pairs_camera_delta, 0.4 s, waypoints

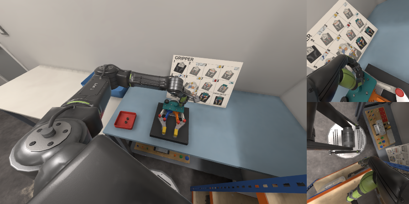R 201 613 354, 18 97 16, -23 -12 97, 96, tips 15 -12 123, 21 106 124, 4 106 125, -13 107 122, -28 104 102. L 179 8 635, 1 66 76, -69 55 -47, 20, tips 20 -28 124, 24 -64 125, 6 -63 125, -10 -42 56, -22 -41 51. Base. Head 33 49. Camera 1424, 0 -65 -76

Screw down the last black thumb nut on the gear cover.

R: position x=+0 y=+0 z=+0 rotation rx=+0.0 ry=+0.1 rz=+0.0 | L: position x=+0 y=+0 z=+0 rotation rx=+0.0 ry=+0.3 rz=+0.3 grip=+14 thumb thumb_x=-1 thumb_y=+8 thumb_z=+0 index index_x=+0 index_y=-8 index_z=+0 middle middle_x=+0 middle_y=-9 middle_z=+0 ring ring_x=+0 ring_y=+2 ring_z=+1 little little_x=+1 little_y=+1 little_z=+1 | base forward=+0 left=+0 turn_left=+0.0 | head pan=-0.1 tilt=+0.0
